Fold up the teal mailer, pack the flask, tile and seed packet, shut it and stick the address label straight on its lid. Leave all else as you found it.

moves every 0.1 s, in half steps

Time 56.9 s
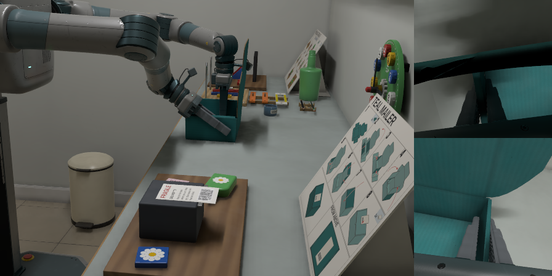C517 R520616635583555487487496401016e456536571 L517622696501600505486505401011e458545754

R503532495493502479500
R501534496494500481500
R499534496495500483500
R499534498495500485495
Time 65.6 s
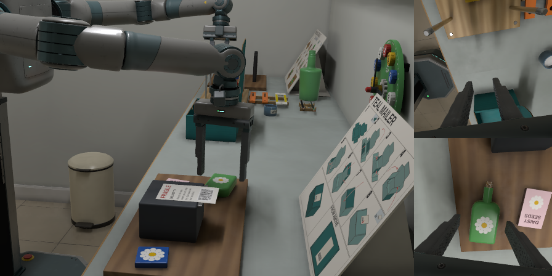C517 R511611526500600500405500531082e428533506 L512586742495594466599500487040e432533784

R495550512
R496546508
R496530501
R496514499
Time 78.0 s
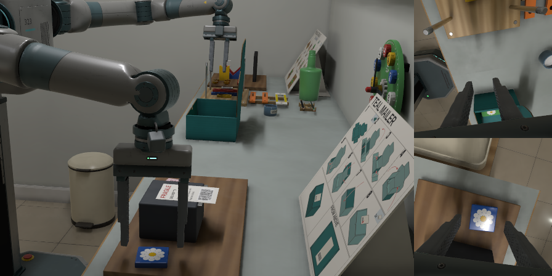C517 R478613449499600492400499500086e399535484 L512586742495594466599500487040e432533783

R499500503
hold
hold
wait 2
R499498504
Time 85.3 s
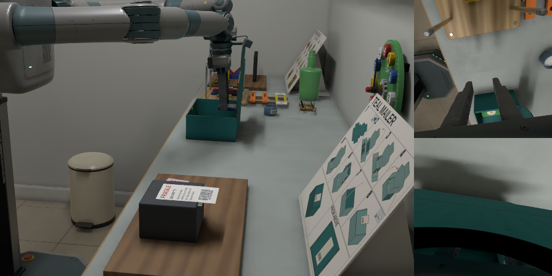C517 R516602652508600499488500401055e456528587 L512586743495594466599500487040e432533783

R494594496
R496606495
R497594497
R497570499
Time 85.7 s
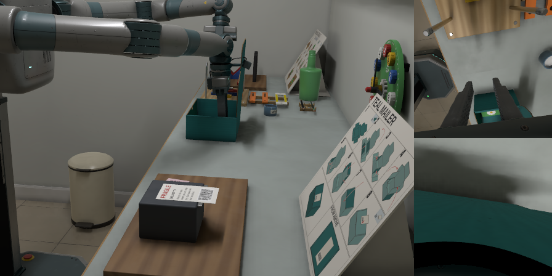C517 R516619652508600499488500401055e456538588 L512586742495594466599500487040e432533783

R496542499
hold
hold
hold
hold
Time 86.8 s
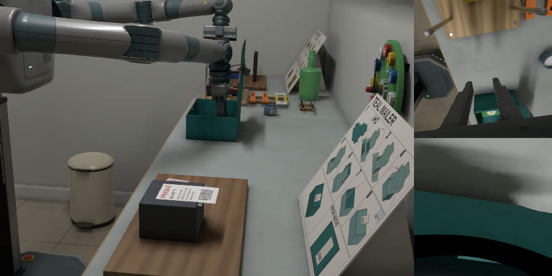C517 R516623652509600499488500401055e456541587 L512586743495594466599500487040e432533783

hold
hold
R497498499500500500510
hold
hold
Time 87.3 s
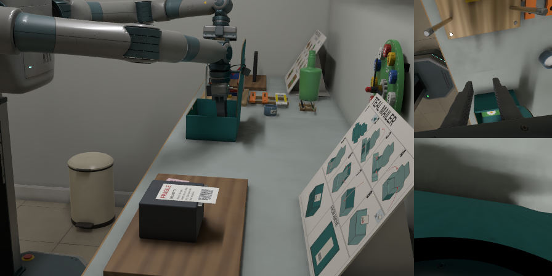C517 R516623652509600499488500401065e456541587 L512586743495594466599500487040e432533783

hold
R497494499
R497492499
R497466499
R496426499
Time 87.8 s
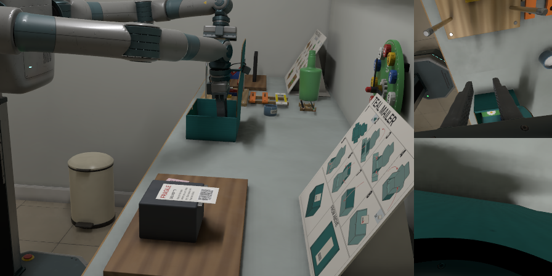C517 R516620652509600499488500401065e456541587 L512586743495594466599500487040e432533783

R497388497
R497366497
R497384497
R496426499
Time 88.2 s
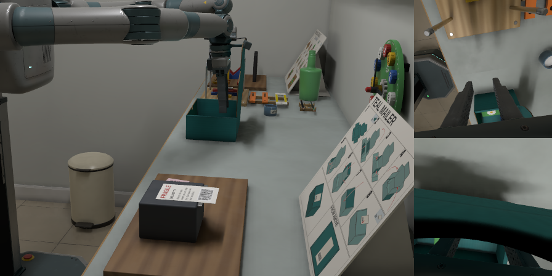C517 R516600652509600499488500401065e456529586 L512586743495594466599500487040e432533784

hold
hold
hold
hold
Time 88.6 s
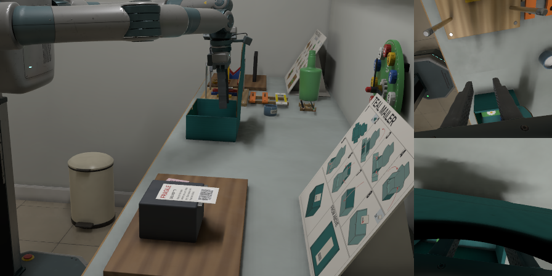C517 R516598652508600499488500401065e456527586 L512586743495594466599500487040e432533783

R471492448500522500520
R445486400501544502500
R428480359503560501500e489468342
R420478349503564503500e480472340 Le506498498
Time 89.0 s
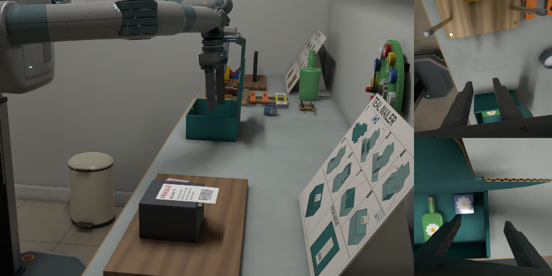C517 R508596636508600498464501407085e456524570 L512586742495594466599500487040e432534784

R418478348503564503500e468472342
R420480349502564506500
R428482347502566506500
R439486343502566506500
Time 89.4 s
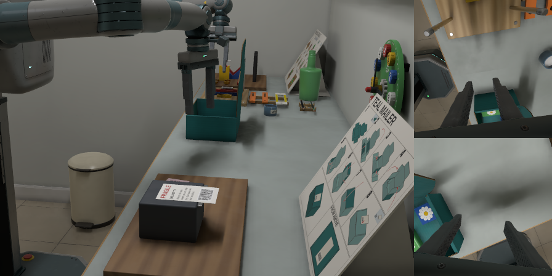C517 R496593611505600497432501426085e449520543 L512586743495594466599500487040e432533784

R452490337503566503500
R463494333503566503500
R470498333503566503500
R474500334503564503500e423504390
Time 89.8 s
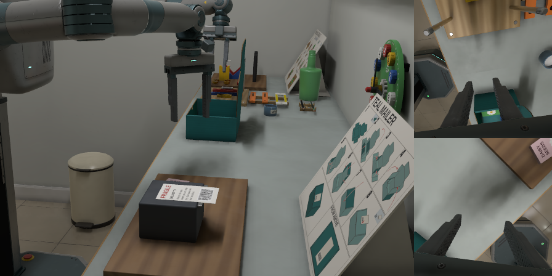C517 R490592583503600498409501458085e437519520 L512586742495594466599500487040e432533784

R474500334503564501500e419502398
R474498334503564501500
R475498336503564501500
R477500335503564501500
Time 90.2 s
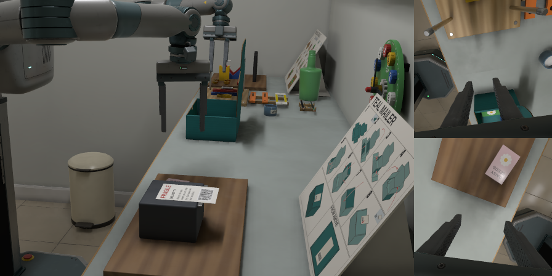C517 R486592555501600499400501495085e422520502 L512586743495594466599500487040e432533784

R477506337503562501500
R478516347503558501500e427514442
R482542378501546502500
R485572414500534500500
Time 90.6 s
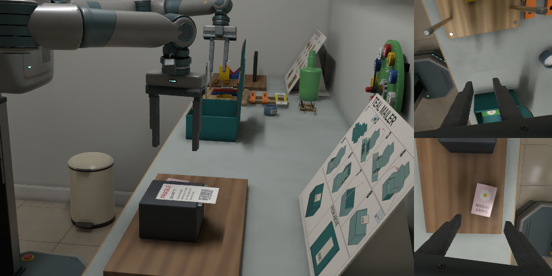C517 R483597531500600500404500526085e409523490 L512586742496594466599500487040e432533783

R491598452
R495602478
R498574492500502500500
hold
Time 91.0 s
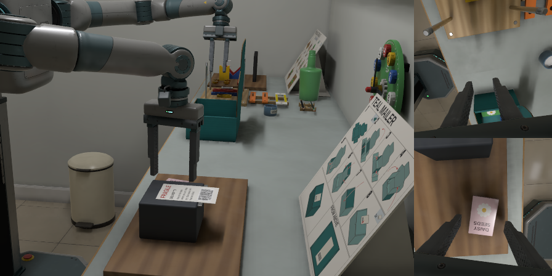C517 R483612526500600500405500532085e407530489 L512586742495594466599500487040e432533783

R498510501
hold
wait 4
R500498500
hold
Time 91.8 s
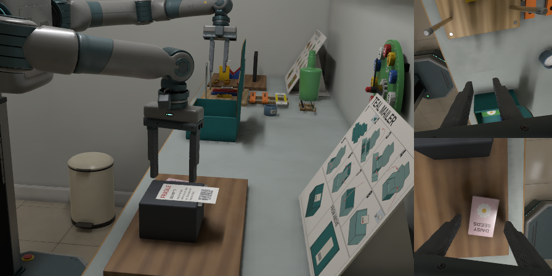C517 R482613526500600500405500532085e407531489 L512586742495594466599500487040e432533783

hold
R498498501
hold
hold
R497512499500500500486
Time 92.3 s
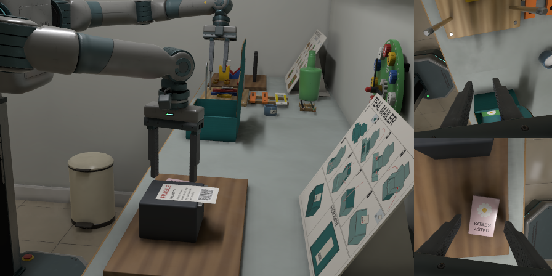C517 R483613527500600500405500532085e407531489 L512586742495594466599500487040e432533783

R497526499
R497534499
R497532499
R497520499
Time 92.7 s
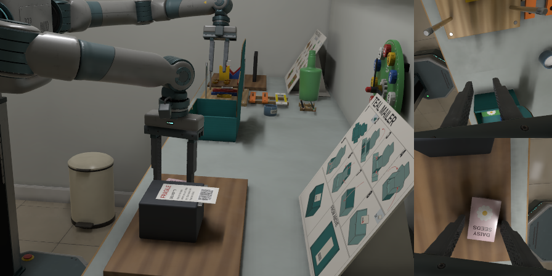C517 R483618526500600500405500532071e407533489 L512586742495594466599500487040e432533783

hold
hold
hold
R498498501500500500497
hold
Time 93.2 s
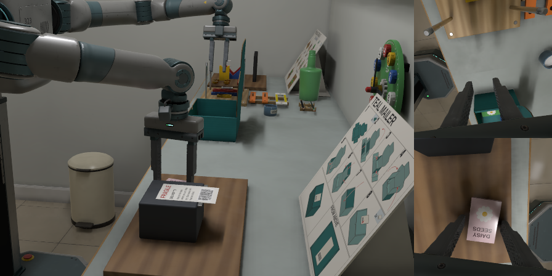C517 R483619526500600500405500532069e407534489 L512586742495594466599500487040e432533783

R498498501500500500497
hold
R497498499499500498497
hold
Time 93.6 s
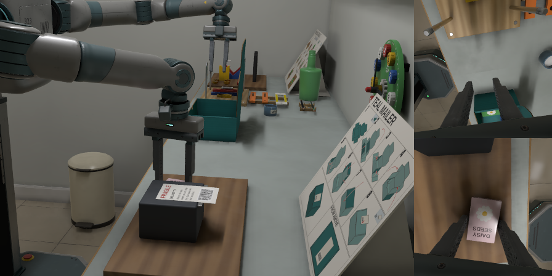C517 R483619527500600500405500532063e408534489 L512586742495594466599500487040e432533783

R497500499500500500497
hold
R498500501500500500497
hold
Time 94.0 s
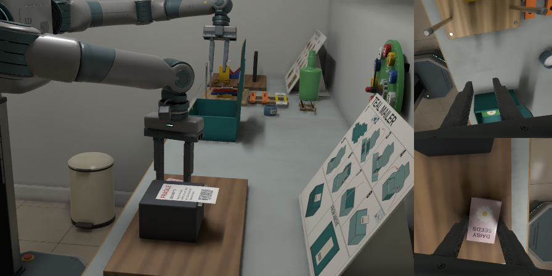C517 R483619527500600500405500532057e408534489 L512586742495594466599500487040e432533783

R497498499500500500497
R497498499
R497498499500500500497
hold
R498494501
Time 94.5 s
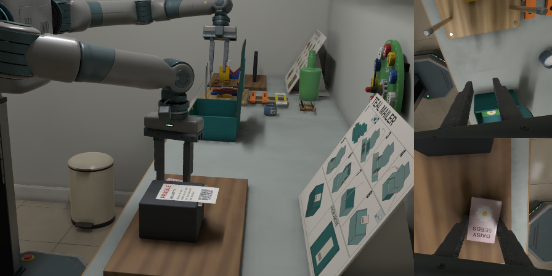C517 R483619527500600500405500532054e408534489 L512586742495594466599500487040e432533783

R497486499
R497464499
R497434499e501464502
R498400501e498452501 Le505498496
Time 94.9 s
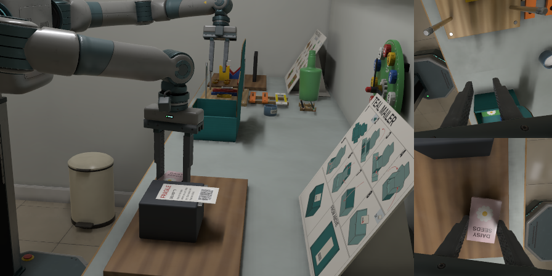C517 R483612526500600500405500532054e407532489 L512586742495594466599500487040e432533783

R498376501e496444501
R497386499
R497428499
hold
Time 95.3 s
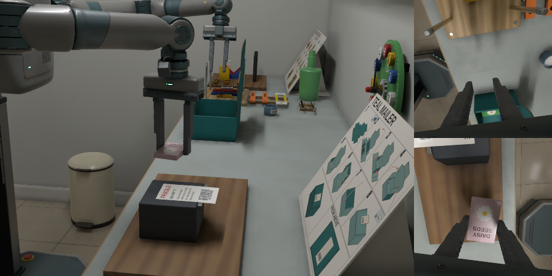C517 R483595527500600500405500532054e406523489 L512586743495594466599500487040e432533783

R497492499
hold
hold
hold
hold
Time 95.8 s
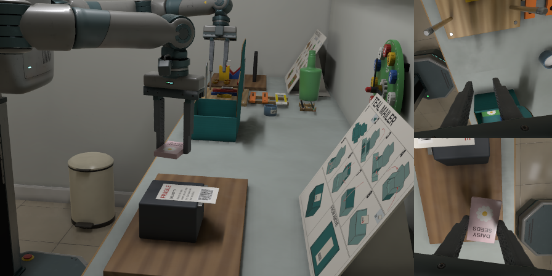C517 R482595527500600500405500532054e406523489 L512586742495594466599500487040e432533783

R504496551500496500500
R508496604500494500500
R513494645500490500500
R513494658500490500500e585488567
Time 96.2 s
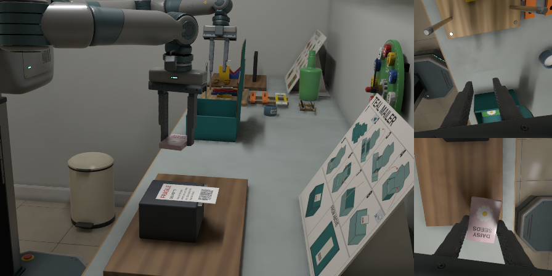C517 R484595543500600500404500528054e413522493 L512586742495594466599500487040e432533783

R511494660500488500500e584486574
R511494658500488500500e584488580
R510492656502488499500e585492588
R512492656502490499500e583492595
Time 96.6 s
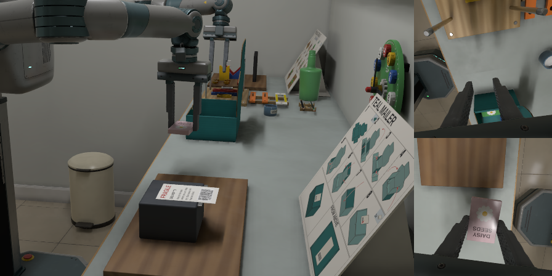C517 R487594571500600500402500522054e427520507 L512586743495594466599500487040e432533784

R512494656502490499500
R513494658500490500500
R511494658500488500500
R513494658502490499500
